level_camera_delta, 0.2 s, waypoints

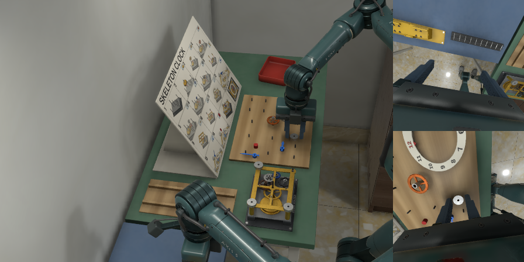R 218 1110 1168, 1 100 1, 98 -1 -18, 30. L -51 967 634, 0 100 0, 22 0 97, 110. Base. Camera 1139, -4 68 73, 100 7 0

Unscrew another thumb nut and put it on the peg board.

R497471484499512501500 L500500500 B500500500
